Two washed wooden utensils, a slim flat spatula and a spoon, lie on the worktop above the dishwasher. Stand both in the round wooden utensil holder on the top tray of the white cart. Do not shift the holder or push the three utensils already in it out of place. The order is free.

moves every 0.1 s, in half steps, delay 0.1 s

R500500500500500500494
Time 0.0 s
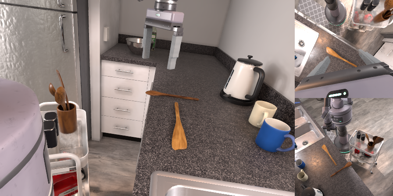C527 R512541394500600500437500578110e460437345

R501504502502508504500
R503508503504518509488
R509514505509532516500
R511518506513544521483
R514522507515552524500
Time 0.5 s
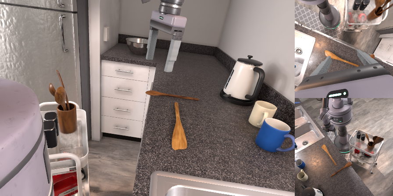C527 R513544395490599507457489590091e465440345

R517526510515554526494
R523530512515554526500
R524534511515554526494
R527536512515554526500
R530538513515554526494
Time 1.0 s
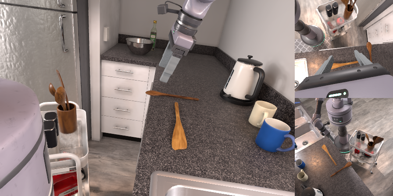C527 R519553399475592529511473596079e478449343

R533540512517556525500
R533542512517556525494
R533544512515554526500
R536544513515554524494
R536544513515556524500
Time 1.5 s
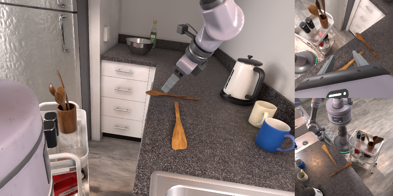C527 R528564402475580554563471572061e489460339

R535544511515556524493
R534544509515556524500
R533542510516554523500
R530540509516556523500
R529540507515556524500
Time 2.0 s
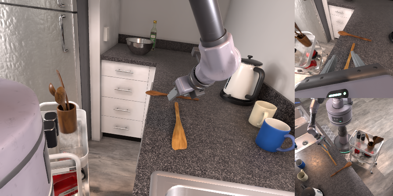C527 R537575405490566574595483527054e495469336

R524538505512550523500
R519534505510542519500
R514530503508532514500
R507528501506522508500
R504520500503512503500
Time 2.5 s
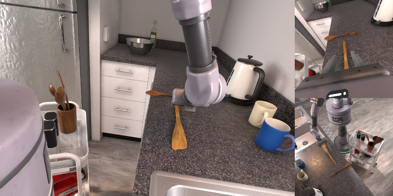C527 R542584406507559580600499492054e498476337

hold
R500502500500502500500
hold
hold
R501506502
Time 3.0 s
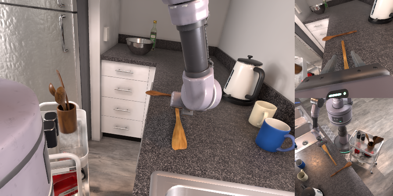C527 R542585406509559580599500490054e498477337

R500514500500500500496
R498524501
R498534501500502500493
R498538501
R497538499500502500495
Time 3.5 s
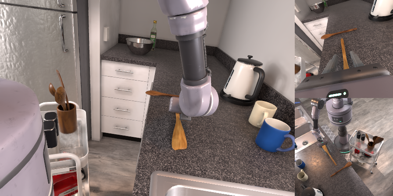C527 R542593406509559580599500489047e500483338

R499534498
R499530498500500500496
R500520500
R498512501
R498508501
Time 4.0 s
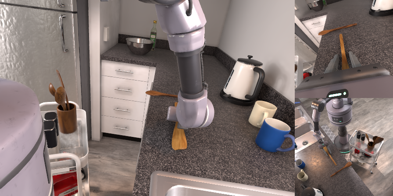C527 R542599406509559581599500489040e501488339

hold
hold
R500500500500502500460
hold
R500500500500500500500
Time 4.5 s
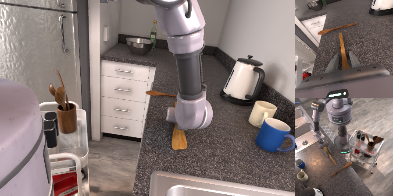C527 R542600406510559580599500488040e501489339

hold
hold
hold
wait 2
R500484500
R498466501
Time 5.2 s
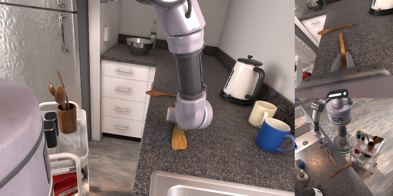C527 R542599406510559580599500488017e501488339

R493448505497494499500
R486434513497488499500
R467420525491474499500
R446414536482462499500
R433416542475458498500
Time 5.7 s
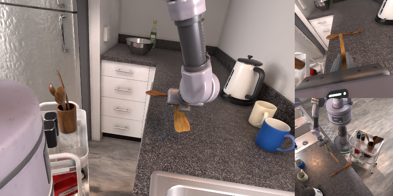C527 R535580411497564576600498505017e494471341

R425422543472456495500
R419428539470456491500
R415432536469460489500
R412436533470462485500
R409440530470462480500
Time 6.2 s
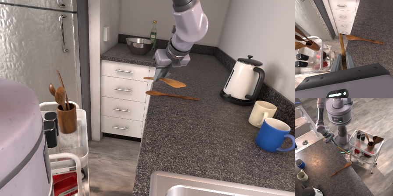C527 R513561421481584552591495542017e477453350

R406444529471464478500
R403446528472466475500
R402450524473468472500
R400454521477468471500
R399458519480466467500
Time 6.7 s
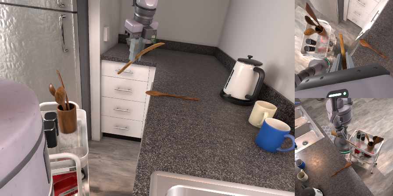C527 R487547428492596525571488569017e453439355

R397462518481466467500
R396468516485466465500
R397474513487466464500
R397478509491466463500
R399484508493464464500
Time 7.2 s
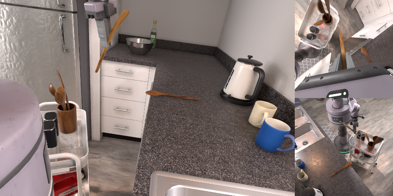C527 R456538432523596515536477591017e431433354

R401492507498464464500
R405498506499464466500
R408506502501462467500
R410514499504460468500
R412522498505460470500
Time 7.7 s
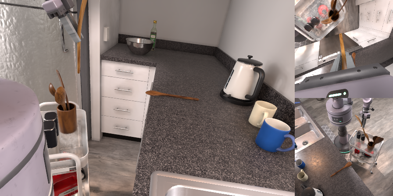C527 R430540433546584529493471596017e414432353

R415530499505460472500
R419542499504458474500
R423554498505456476500
R431566497504458479500
R441574499502464484500
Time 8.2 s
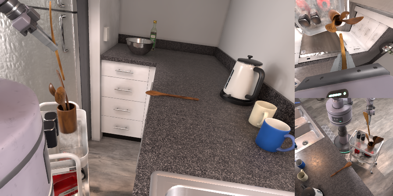C527 R411552432550572549455474585017e398438357

R455578502498474490500
R469578504495482493500
R483574507494488496500
R491570510497494497500
R497562514497498499500
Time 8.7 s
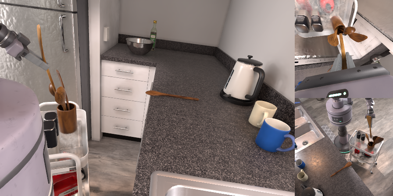C527 R403572433547570554440480578017e388452368

R500552515
R504540514
R504528509
R502514506
R501504502
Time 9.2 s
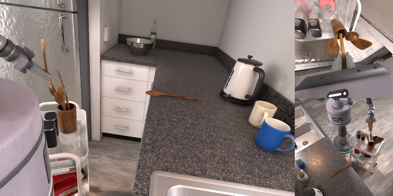C527 R403582437547570554440480578017e386460373

hold
R500500500
R500502500
R502512504
R501526508
R500542511
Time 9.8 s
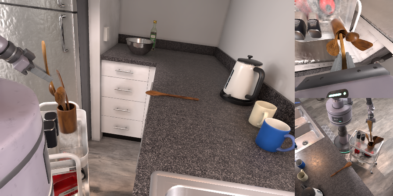C527 R403585437547570554440480578017e386463375

R502552514
R503556516
R500558515
R500558515
R500558515
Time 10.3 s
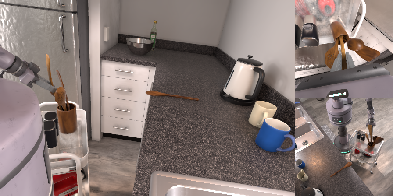C527 R404600442547570554440481578017e384477381

R500558515
R502556514
R502556514
R502554514
R500540511
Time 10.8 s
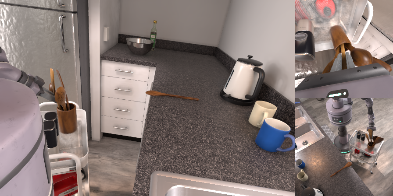C527 R404616446547570554440481578017e384493385

R499526507
R499516503500498500500
R499510503
R501506502
hold
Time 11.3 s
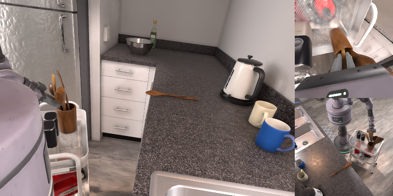C527 R404620447547570554440481577017e384498386

hold
R500500500500500500510
R500500500500500500507
hold
hold
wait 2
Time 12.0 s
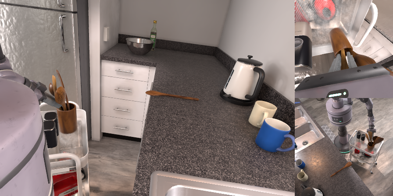C527 R404620447546570554440480577024e384497386

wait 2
R492488492
R487474484
R481464476500498500500
R476458473499496498500
R471456482495490493500
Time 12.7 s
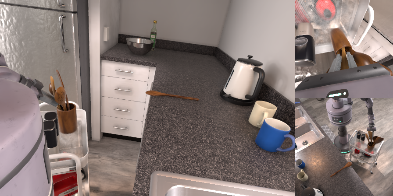C527 R401614443546570555439480576024e381490383

R465456495490480487500
R461456510486472482500
R459454522484466478500
R464454528480462474500
R472454531479458470500
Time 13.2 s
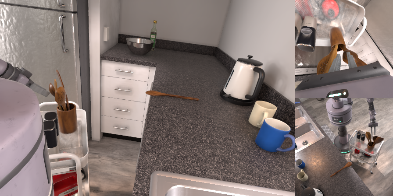C527 R391602444543570558420499560024e378480379

R480448535477454466500
R490440537475452463500
R504436540475454461500
R517434540474454459500
R536432539472456460500
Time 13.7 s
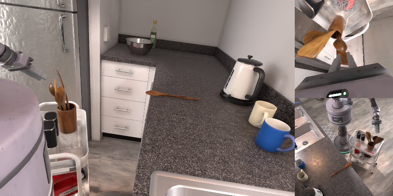C527 R388586454541569560409538518024e383470377

R554430536469458459500
R576432531467460458500
R592438528467462458504
R605448523468466459500
R614456517467468462508
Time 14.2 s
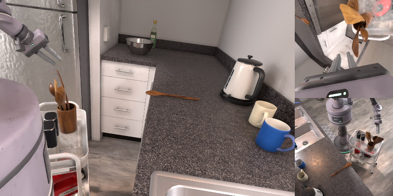C527 R407568463545570555432567470024e397459377

R618464513465472465500
R621472507467476468506
R622482505468478470500
R623490502469478472504
R623498502468478475500
